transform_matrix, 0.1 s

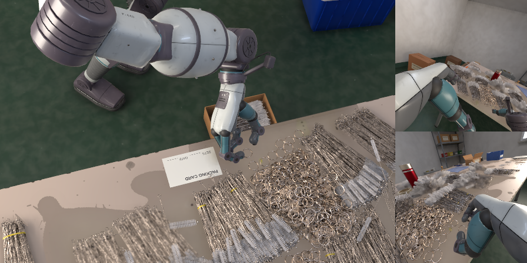R 726 -417 10, 63 -13 -76, -23 -97 -2, 16, tips 24 33 133, 26 84 135, 9 54 93. L 693 4 243, 2 -81 -59, -99 5 -10, 119, tips 21 13 152, 30 -130 154, 6 -130 154. Camera 858 -1028 1206, -19 44 -88, 88 48 5
right matrix: 0.741 -0.227 0.632 0.726 -0.187 -0.974 -0.130 -0.417 0.645 -0.022 -0.764 0.010; gripper: 0.016; thumb: 0.024 0.033 0.133; index: 0.026 0.084 0.135; middle: 0.009 0.054 0.093
left matrix: -0.113 -0.993 0.020 0.693 -0.588 0.050 -0.807 0.004 0.801 -0.103 -0.590 0.243; gripper: 0.119; thumb: 0.021 0.013 0.152; index: 0.030 -0.130 0.154; middle: 0.006 -0.130 0.154

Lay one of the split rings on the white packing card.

right matrix: 0.741 -0.227 0.632 0.728 -0.187 -0.974 -0.130 -0.418 0.645 -0.022 -0.764 0.007; thumb: 0.024 0.032 0.134; index: 0.025 0.083 0.135
left matrix: -0.113 -0.993 0.020 0.693 -0.588 0.051 -0.808 0.004 0.801 -0.103 -0.589 0.243
